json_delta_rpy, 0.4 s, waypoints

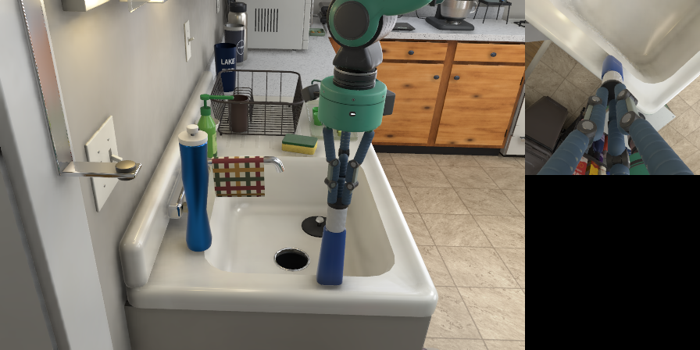R 356 560 195, 1 1 -100, 99 -11 0, 13. Camera -322 686 603, 88 1 -48, 2 -100 2

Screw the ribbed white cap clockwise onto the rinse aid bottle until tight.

{"arm": {"position": {"x": 7.7, "y": -7.3, "z": 22.8}, "rotation": {"roll": 1.2, "pitch": -0.9, "yaw": -0.6}, "grip": 0.32}}
